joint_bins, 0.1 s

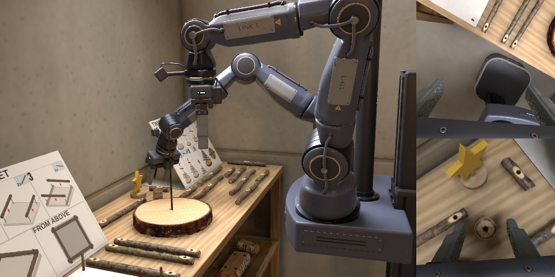R joints -16 60 -5 72 -51 45 81, 655 -128 88, 37 -24 -90, -56 -83 -1, 56. L joints -4 -7 -8 102 -21 83 18, 331 330 342, 0 0 -100, 34 -94 0, 110. Torso joints 537. Base. Camera 29 1238 535, 30 -93 -20, -95 -30 -2

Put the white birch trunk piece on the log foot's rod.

122 131 119 133 119 119 142 129 128 128 128 128 128 128 128 255 128 128 128 128
